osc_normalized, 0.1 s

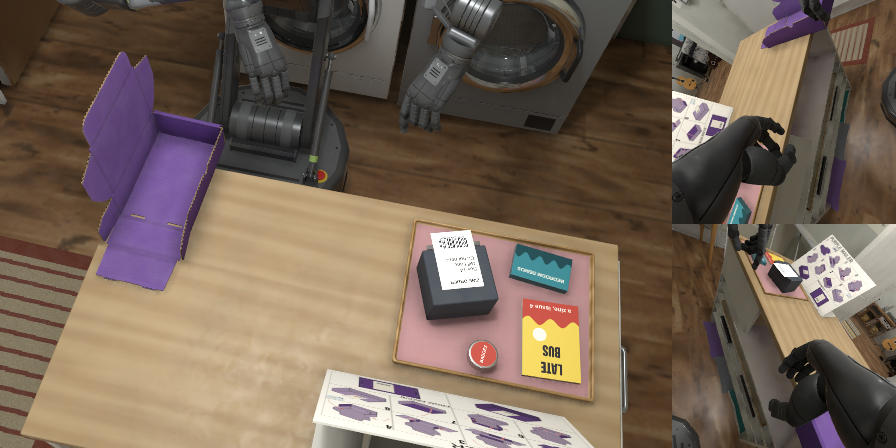R 334 125 943, 0 0 -100, 76 65 0, 40, tips 15 20 124, 21 74 126, 4 74 125, -12 75 122, -28 77 109. L 349 440 966, -4 23 -97, -74 65 18, 10, tips 31 -56 113, 23 -103 124, 5 -59 120, -13 -59 118, -28 -61 109. Base. Camera 1189 370 1988, -48 -5 -87, -19 98 5

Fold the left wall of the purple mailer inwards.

[0.000, 0.000, 0.000, 0.000, 0.000, 0.000, 0.17, 0.000, 0.000, 0.000, 0.000, 0.000, 0.000, 0.000, 0.000, 0.000, 0.000, 0.000, 0.000, 0.000, 0.000, 0.000, 0.000, 0.000, 0.000, 0.000, 0.000, 0.000, 1.00, -0.004, -0.032, -0.029, -0.001, -0.035, -0.012, -0.003, 0.028, -0.017, 0.002, 0.030, -0.010, 0.007, 0.023, -0.010, 0.000, 0.000, 0.000]
